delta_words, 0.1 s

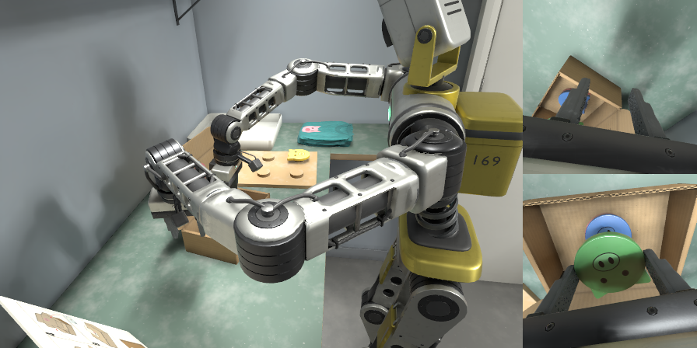R -125 525 791, -9 99 3, -26 1 -97, 82. L -193 482 606, -1 98 21, -100 0 -4, 50. Base. Camera 643, -3 50 87, 100 6 0

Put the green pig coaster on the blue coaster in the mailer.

R down 21 away 1 close 10 L right 0 B500500500
